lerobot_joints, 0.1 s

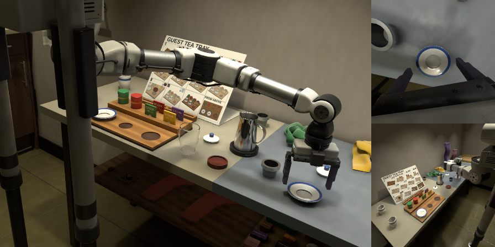R joints 20 83 94 69 95 84 -120, 600 -513 52, 0 0 -100, 50 -87 0, 110. Torso joints 684. Base. Camera -326 -719 611, 75 51 -42, 59 -80 7
{"j1.pos": 20.2, "j2.pos": 82.7, "j3.pos": 93.6, "j4.pos": 68.8, "j5.pos": 95.4, "j6.pos": 84.1, "j7.pos": -119.6, "grip.pos": 100, "t1.pos": 684.4, "forward.pos": 0.0, "left.pos": 0.0, "turn_left.pos": 0.0}

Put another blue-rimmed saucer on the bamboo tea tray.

{"j1.pos": 20.7, "j2.pos": 81.2, "j3.pos": 94.6, "j4.pos": 67.6, "j5.pos": 96.3, "j6.pos": 82.6, "j7.pos": -119.2, "grip.pos": 100, "t1.pos": 684.4, "forward.pos": 0.0, "left.pos": 0.0, "turn_left.pos": 0.0}
